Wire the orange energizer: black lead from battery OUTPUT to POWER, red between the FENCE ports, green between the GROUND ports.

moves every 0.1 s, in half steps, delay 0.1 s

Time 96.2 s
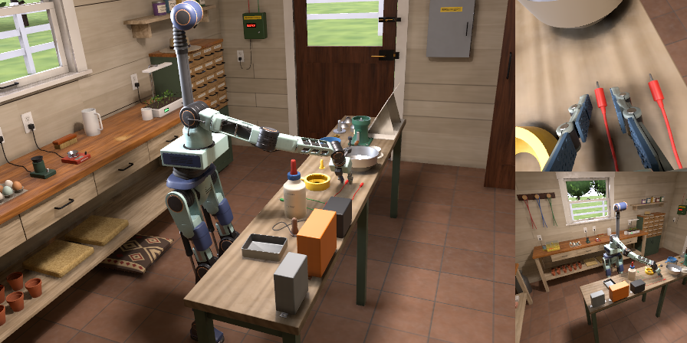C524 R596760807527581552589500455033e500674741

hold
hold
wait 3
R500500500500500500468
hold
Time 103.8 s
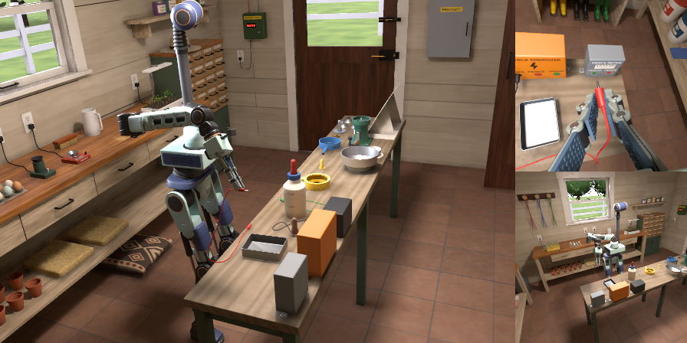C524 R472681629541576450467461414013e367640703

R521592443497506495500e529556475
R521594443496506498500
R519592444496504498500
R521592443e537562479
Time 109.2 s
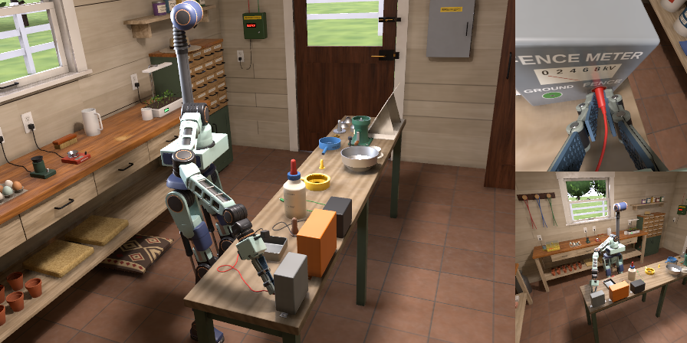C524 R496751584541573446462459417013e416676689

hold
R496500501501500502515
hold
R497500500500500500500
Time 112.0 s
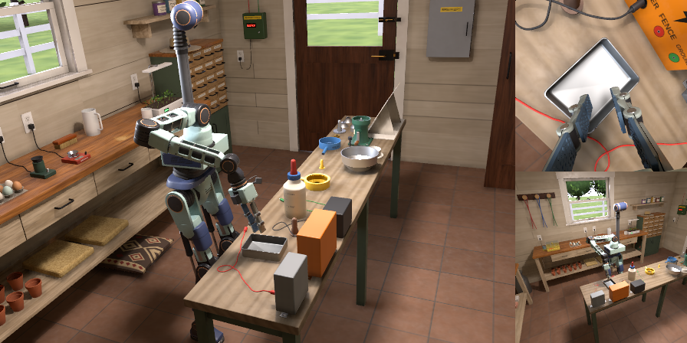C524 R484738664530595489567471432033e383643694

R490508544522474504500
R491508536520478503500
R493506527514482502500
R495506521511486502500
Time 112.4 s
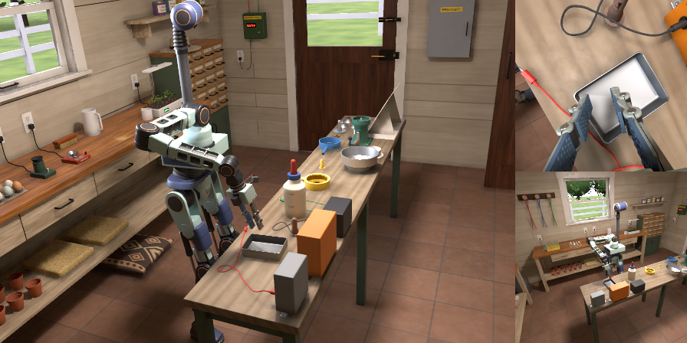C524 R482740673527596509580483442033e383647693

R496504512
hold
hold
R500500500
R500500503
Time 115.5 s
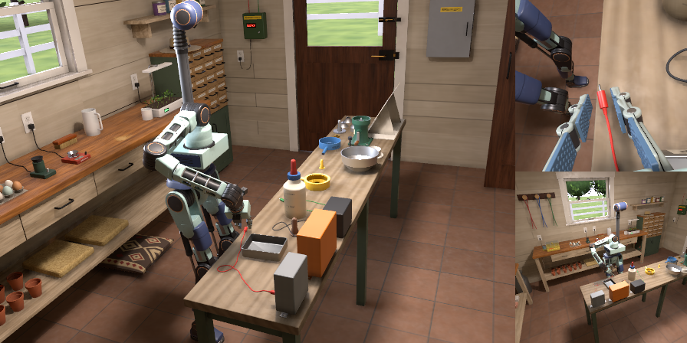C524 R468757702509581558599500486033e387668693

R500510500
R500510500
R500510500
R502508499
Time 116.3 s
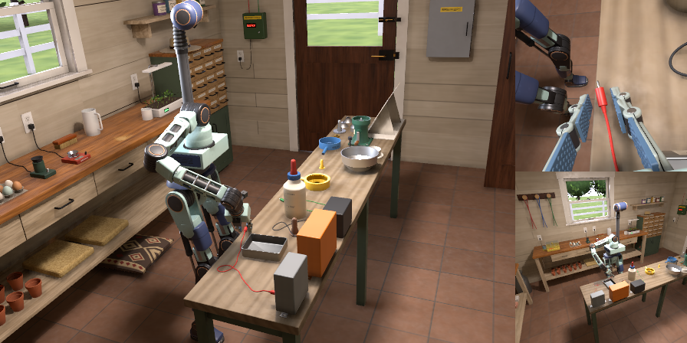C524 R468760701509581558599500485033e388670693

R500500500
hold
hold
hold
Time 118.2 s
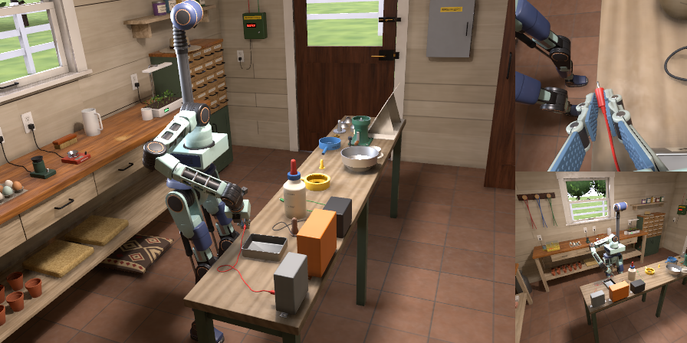C524 R469753701510583556599500483013e386664693

R513432491482522503500
R516438491479526505500
R516444491481530504500e474444511
R517448490480530502500
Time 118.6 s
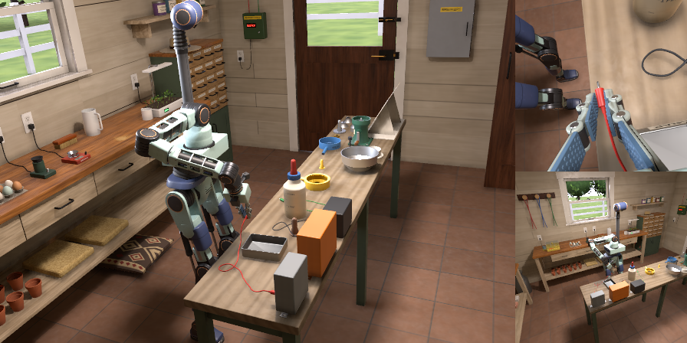C524 R472741699515589542595499468013e382653694

R520450486480532499500
R523450481480532499500
R525452477482532498500
R530456476483532497500
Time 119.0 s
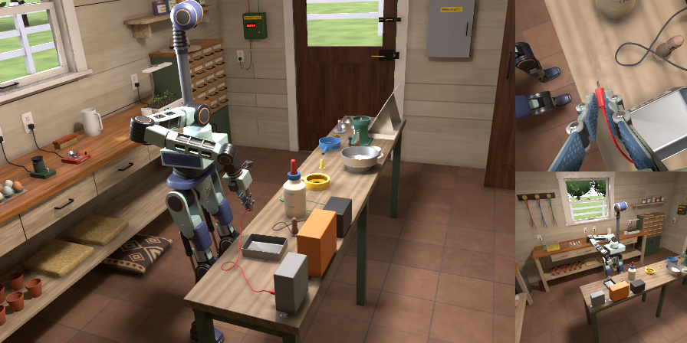C524 R477729695523595521583492444013e378637697

R534458471483534497500
R537462466485534496500e515454504
R541466461485536493500e520466501
R543470457487536492500e523470498
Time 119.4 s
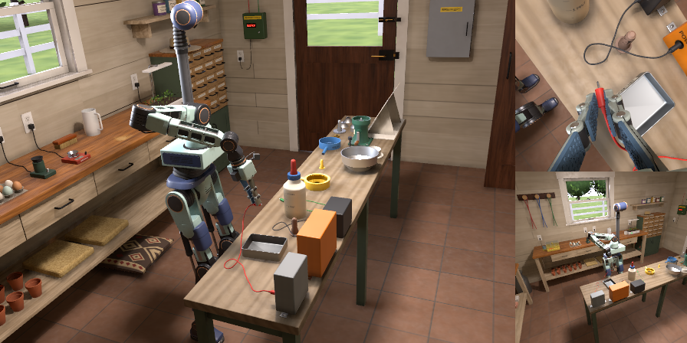C524 R484721689529596505568483429013e381628698

R545476453489536491500e529472496
R547482449491536491500e537476493
R548486446491536491500e539486489
R549492445492536489500e538494488
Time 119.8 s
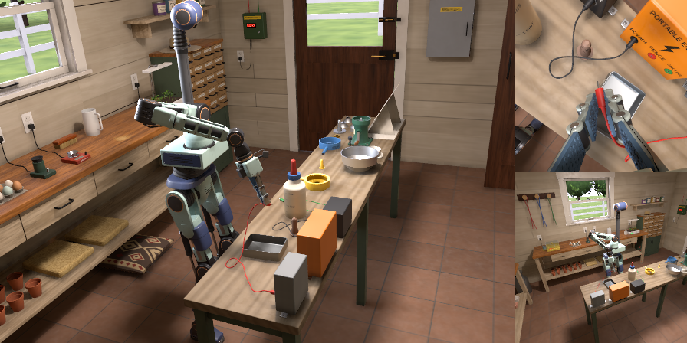C524 R496716677534593487542473413013e389622696

R551502447494536487500e541504485
R551510447494536487500e542512483
R547524449494536485500e540524481
R542538453494536485500e537536479
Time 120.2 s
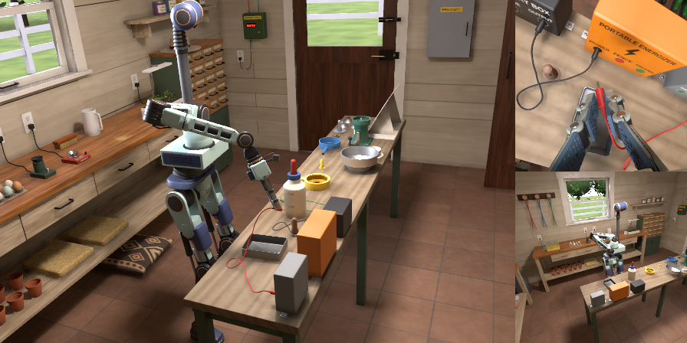C524 R506718666537589474515466407013e398625692

R534550461493536483500e531554478
R526560471493536483500e522566479
R519564479492534481500e512582482
R516566481491532480500e514596485
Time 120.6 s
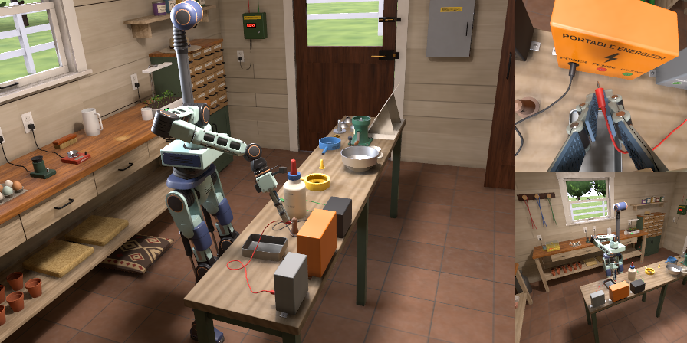C524 R512728659539584461489462408013e403634689

R517568483491530480500
R520568483492526481500
R520564483494518487500
R520556483495510493500e523564501
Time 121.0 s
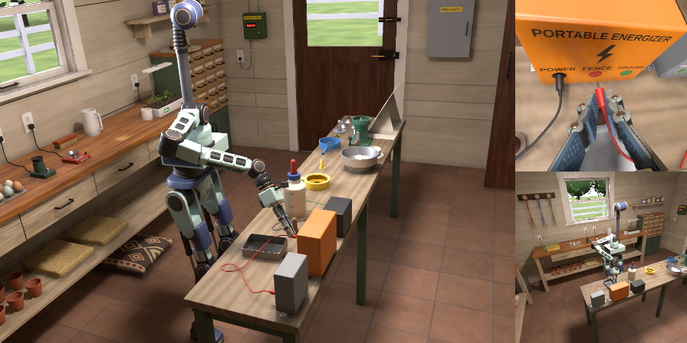C524 R517744655541575448465460415013e408657687

R519544489e518546502
R513528494
R508512497
R502504499
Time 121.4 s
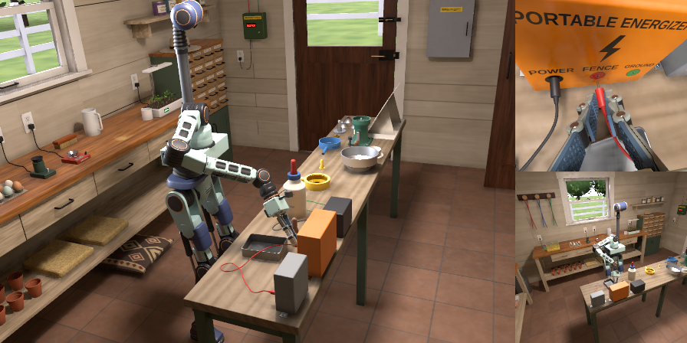C524 R520750653541574446463460416013e411663687

hold
hold
hold
R502502496
R505502494
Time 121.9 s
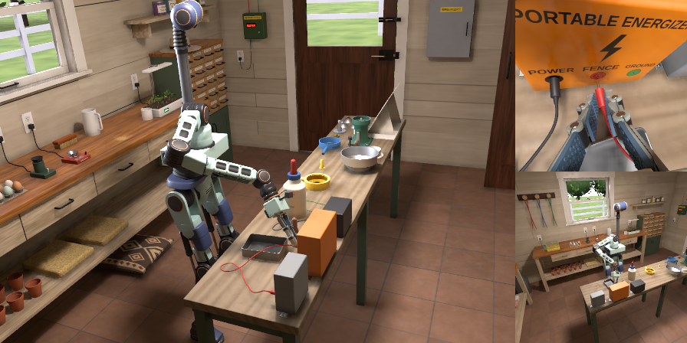C524 R520750653541574446463459416013e411664687

R507502493
R507500493
R508500494500502500500
R509500496
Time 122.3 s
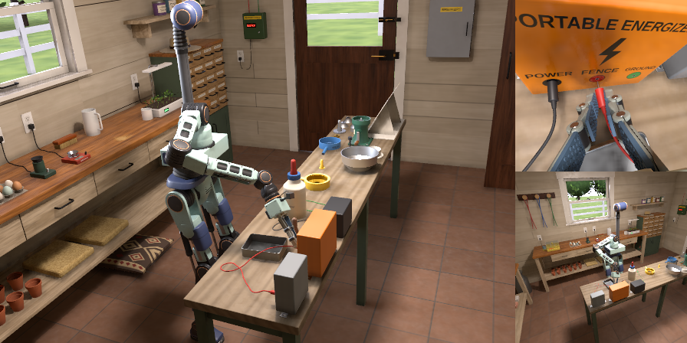C524 R521751651541574446463460416013e413664687

R508500497
R508500497
R508500497
R509500496
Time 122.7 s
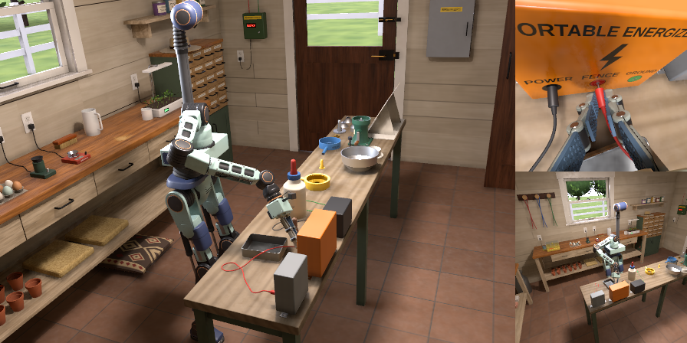C524 R523751650540574446462460417013e415664687

R511500495
R514498495
R514498495
R515498494499498498500
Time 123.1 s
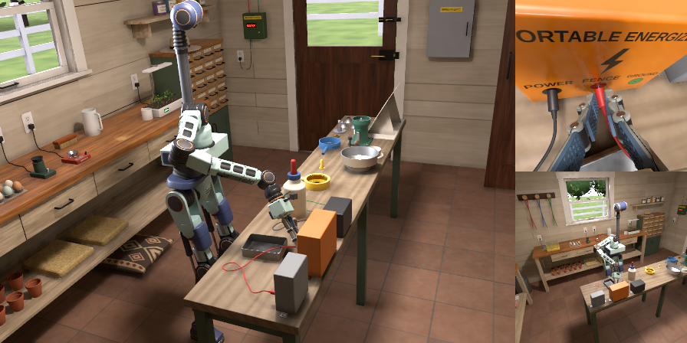C524 R524751650539574446462460417013e416664687

R517498493
R520498493
hold
hold
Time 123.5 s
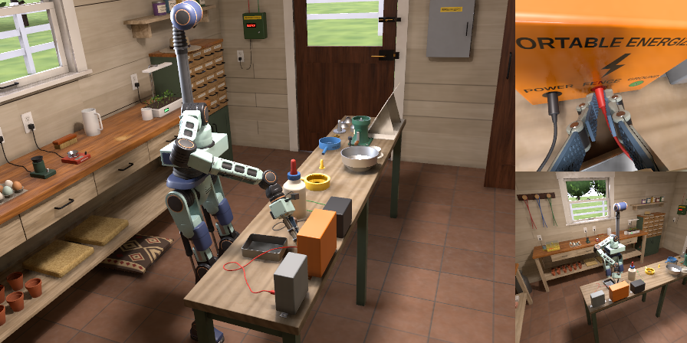C524 R525751649539575446462460417013e418663686

hold
R509498499
R504500499
R502500499
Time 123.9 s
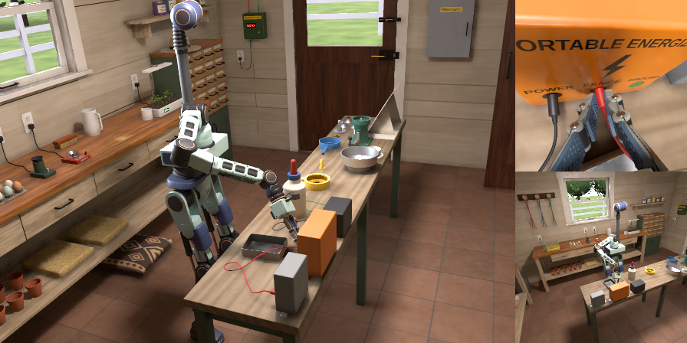C524 R525751649539574446462460417013e418663686

R498500501
hold
R498502501
hold
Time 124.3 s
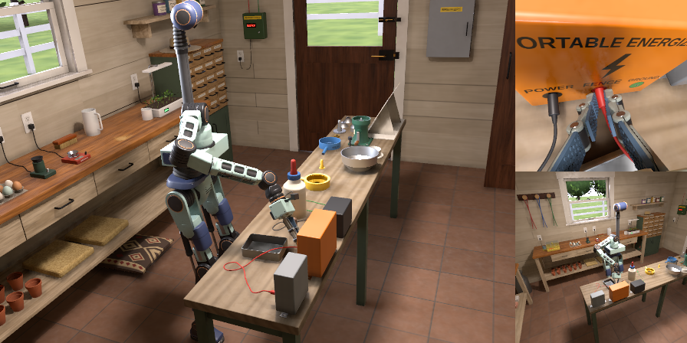C524 R525751649540574446463459417013e417664686

hold
R497500500
R496500501
hold
hold
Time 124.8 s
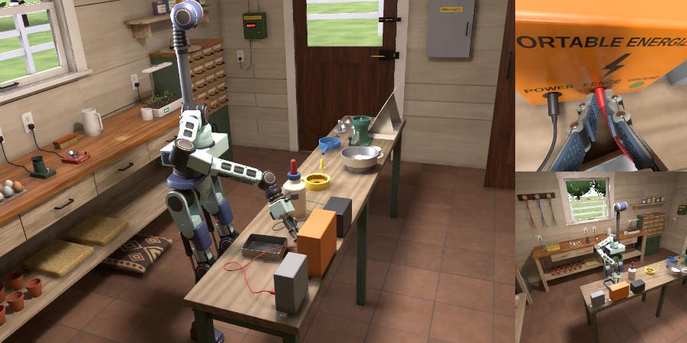C524 R525751649541574446463460417013e416664687

R500500500500500500500
hold
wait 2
R500500500500500500515
hold
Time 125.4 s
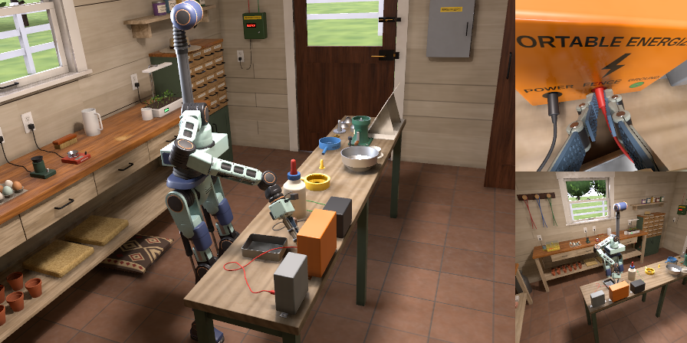C524 R525751649541574446463460417013e416664687

hold
hold
R497494502
R489482513
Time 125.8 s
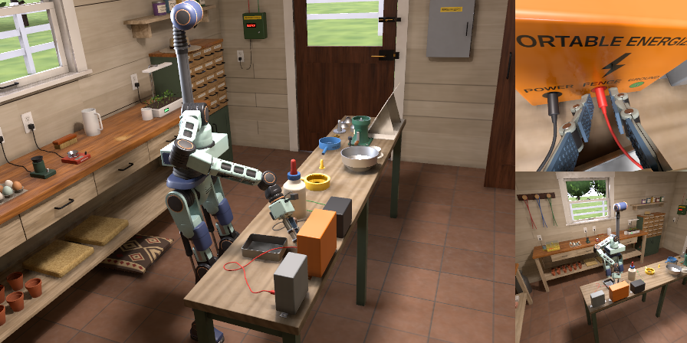C524 R525751649541574446463460417028e416664687

R484468526500500503500
R486454542499498506500
R490446551500492510500
R497446558498484518500
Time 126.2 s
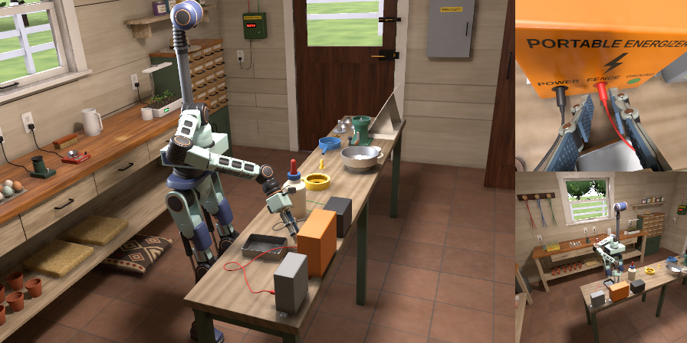C524 R522743656540574446465458416028e414656686

R506450560497478527500e529432499
R511458553496474530500
R514466547499472530500
R513468542501472529500
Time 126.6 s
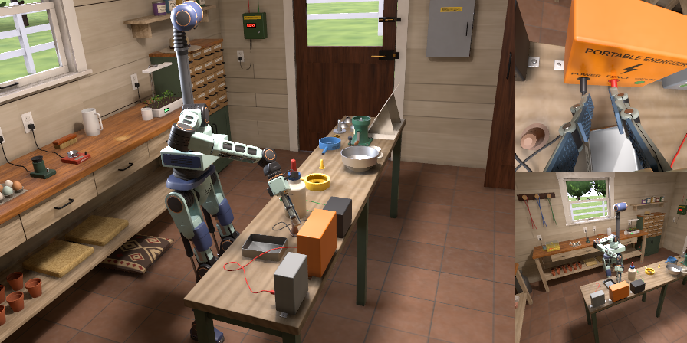C524 R523733668534580450487452413028e421641687

R513470542501472529500
R512470541500472527500e539456509
R512468541501472526500
R511470539501472526500
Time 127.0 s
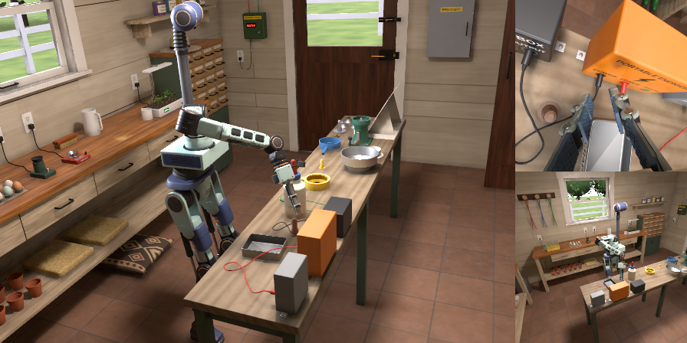C524 R526726677527586457516452414028e430630689

R510470542503472525500
R510468542503470525500
R509468540503470525500e528480512
R512470541505470524500
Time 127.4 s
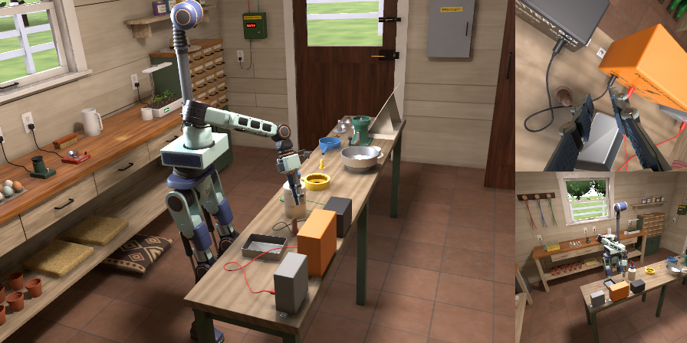C524 R528719686519591463543459419028e436624692

R512470541506470523500
R509468540506470523500
R509468540506468523500
R510468542507468520500
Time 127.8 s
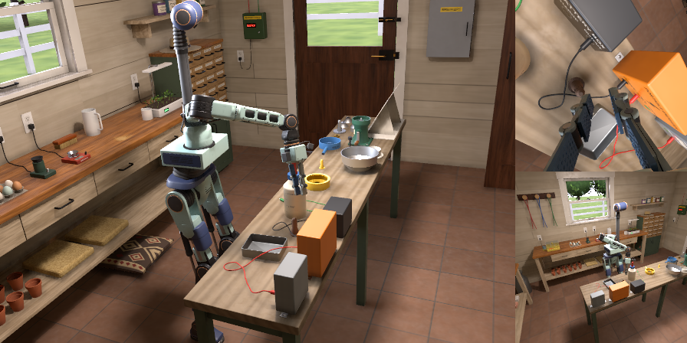C524 R530713694511595470563470429028e441621694

R510470542508468519500
R509470540509468520500e529502509
R511468539509468520500
R512468541510468517500
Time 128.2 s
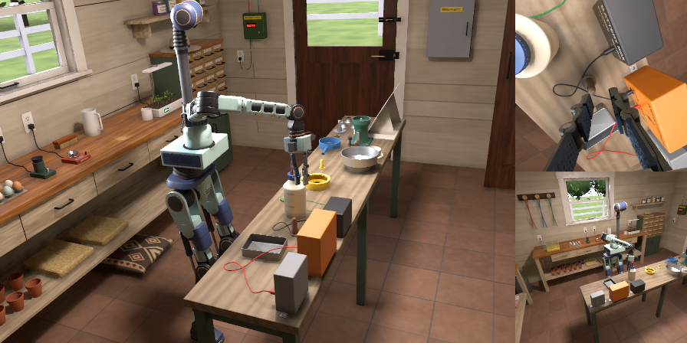C524 R532706703503597477582484445028e447619697

R511468539510468517500
R509468540512468516500
R509468540512468516503
R511468539513468515500
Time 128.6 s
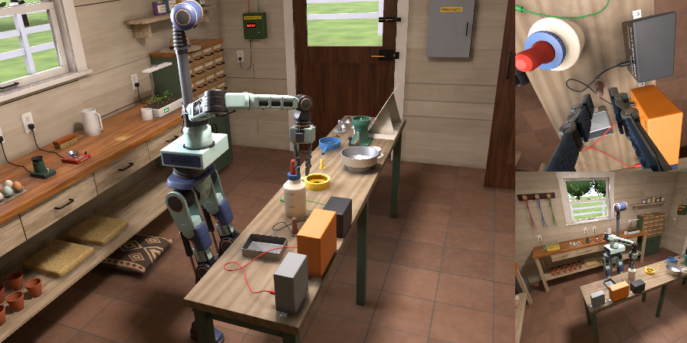C524 R535699712495599485594500467028e454619700

R511468539513468515500
R511468539515466514500
R509466537515468514500e535510514
R509464537516468513500
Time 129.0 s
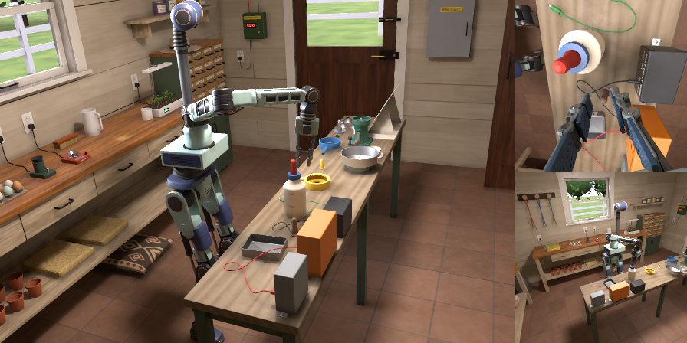C524 R537691721486599494599514495031e463620704

R511466539516468513500
R509466537518466512500e532484531
R509466537517468510500e531472537
R510462535519468509500e528474536
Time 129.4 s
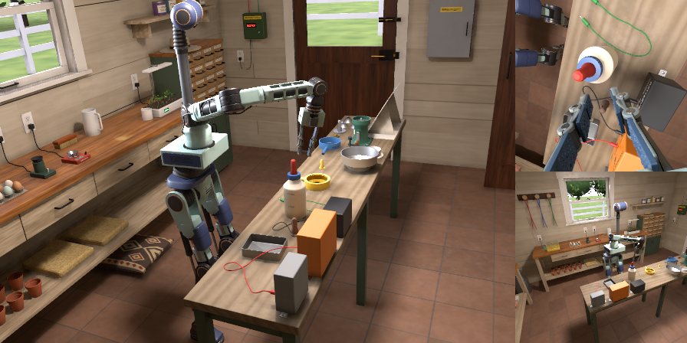C524 R539683729477597502595522521031e470617710

R510462535519468509500e529476538
R509460533520470508500e532478538
R510458532520468508503e531490537
R510456527522468507500e533496536
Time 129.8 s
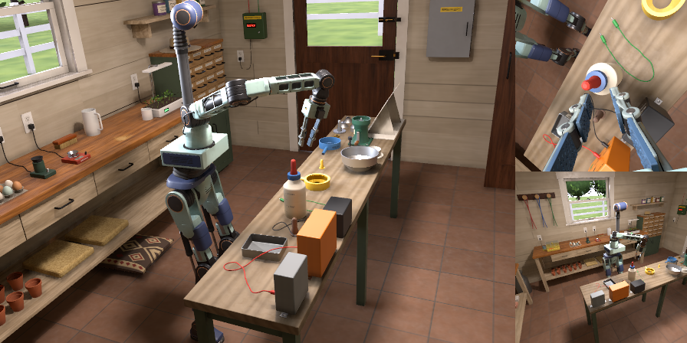C524 R541675737470595510586522546031e477613718

R507464527522470507500e529496534
R502480533522470507500
R496502540522470504500
R495526538522472504500
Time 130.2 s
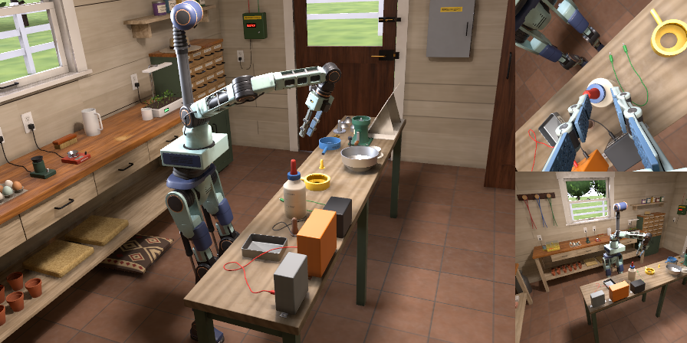C524 R542668744462591518571516568034e482615723

R488542535525472504500
R486558539527472503500
R483574542523476501500
R480586544513486501500
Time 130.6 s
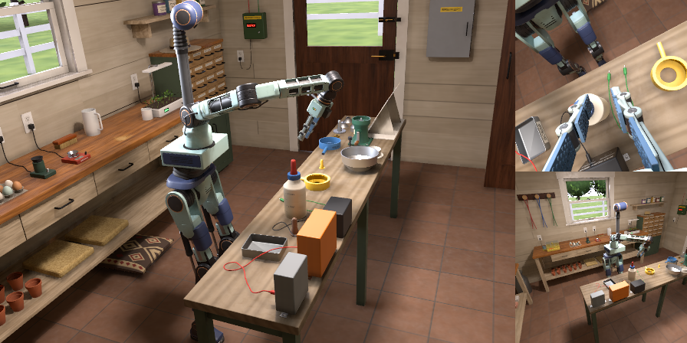C524 R540679752456586525555504584034e484624720

R479594547506494501500
R479600547503498500500
R480600544
R479598542
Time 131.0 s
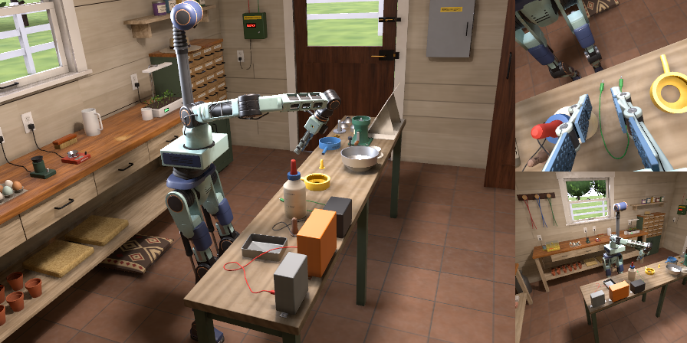C524 R536697761453585526550501587034e485631718

R479600542
R479600542
R479600542
R479600542
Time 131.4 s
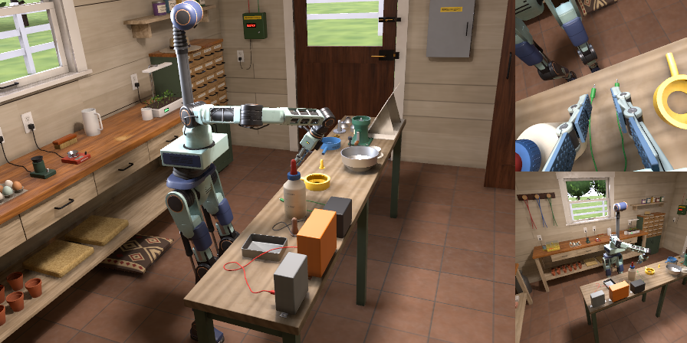C524 R531722771453584526550501586034e487643717

R479596539
R481592536
R486582529
R491570521
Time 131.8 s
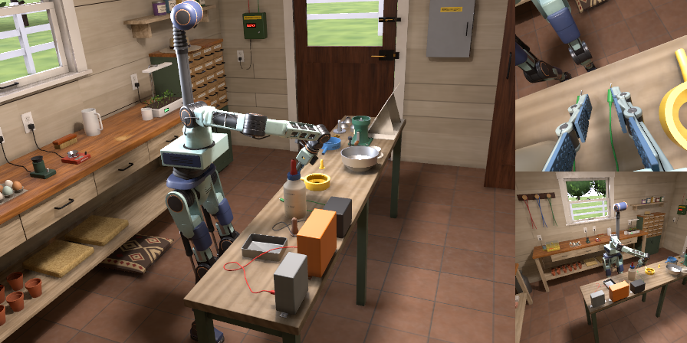C524 R526742780453584526550501586034e489654719

R495556513
R496540508
R496526505
R498512501
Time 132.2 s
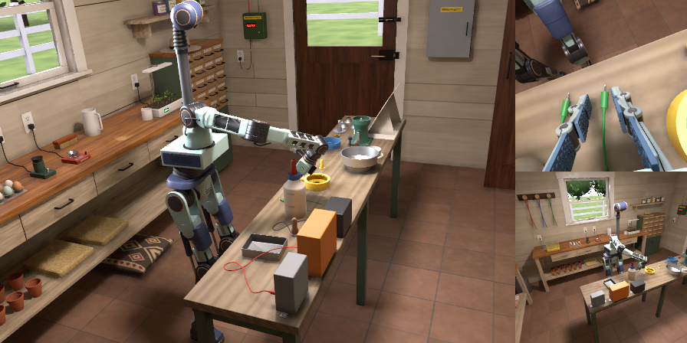C524 R525754782453584526550501586034e490659721

hold
hold
hold
R502504499
R502508499
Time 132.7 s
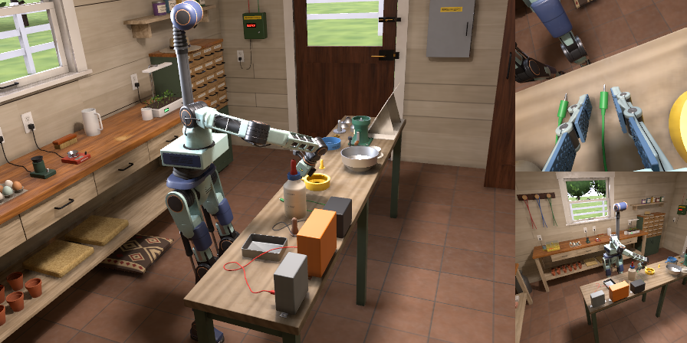C524 R525755782454585526550500586034e490659720

R502510499502502499500
R503510500
R502510499
R500512500
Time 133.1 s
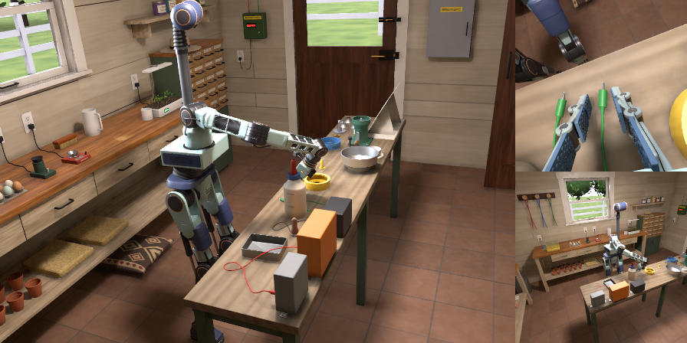C524 R525756782455585528551500586034e490661720

R500510500
R500510500
R500508500
R500508500
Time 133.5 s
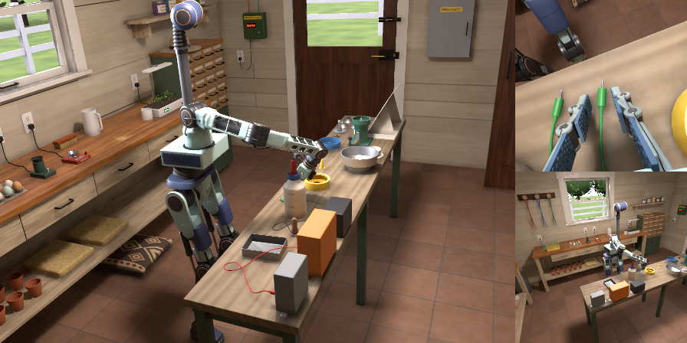C524 R526759782455585527551500586034e490662721

R500506500
R500508500
R500508500
R500500500
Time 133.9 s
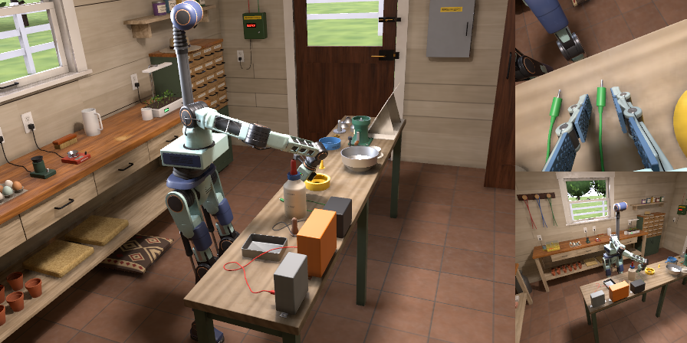C524 R526760782454585527551500586034e490663721

hold
hold
hold
hold
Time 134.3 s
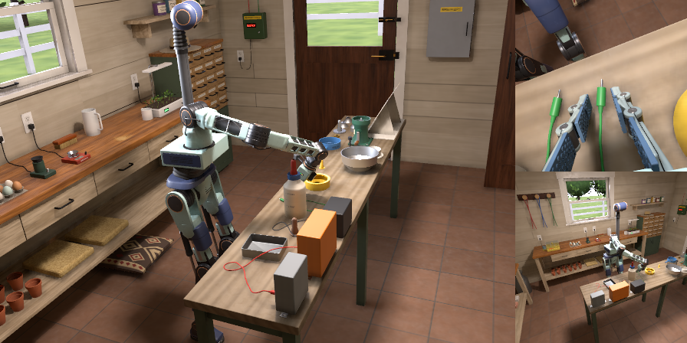C524 R526760782455585527551500586034e490663721

hold
R500500500500500500466
hold
hold
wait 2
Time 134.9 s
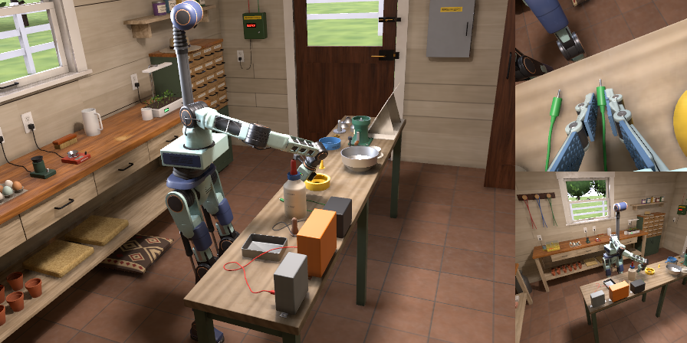C524 R526760782455585527551500586014e490663721

hold
hold
hold
R498482501
R498462501
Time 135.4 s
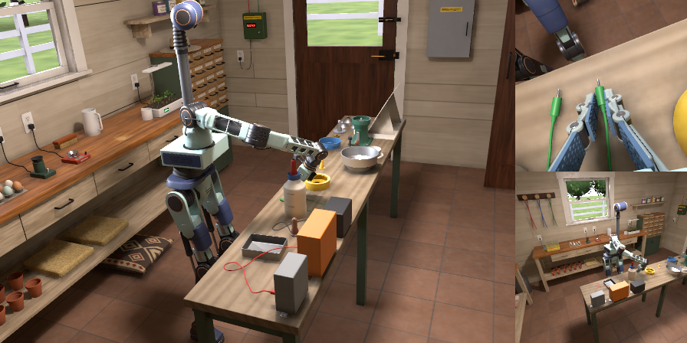C524 R526760782454585527551500586013e490662721

R497440500
R495424503500500500500
R492408506499500498500
R490396507500500497500
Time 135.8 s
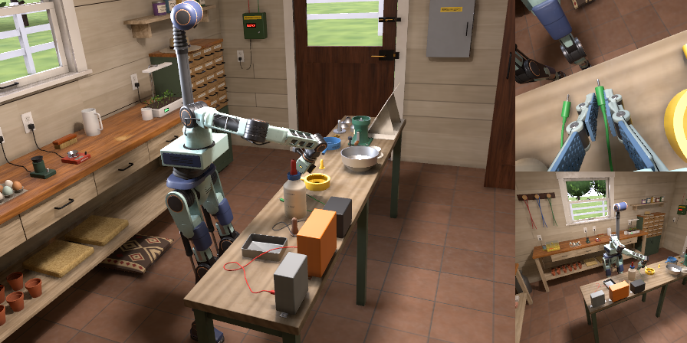C524 R525748783455585527551500586013e489655718

R489390508500500497500
R489388508499502496500
R487388509499502496500
R487390509497504495500
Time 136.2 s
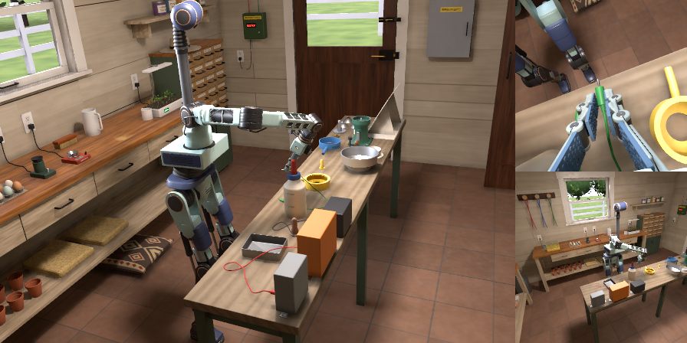C524 R522722785460588527552498585013e483635714

R487392506492508496500
R487390506488514494500
R484394502484522494500
R482396496481526494500
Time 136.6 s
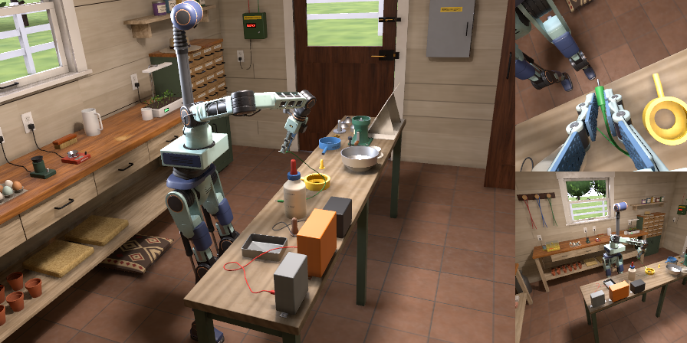C524 R519698786467591523559501581013e475617714

R482404488478528493500
R482412481478530493500
R478418472480530492500
R472422464481530491500
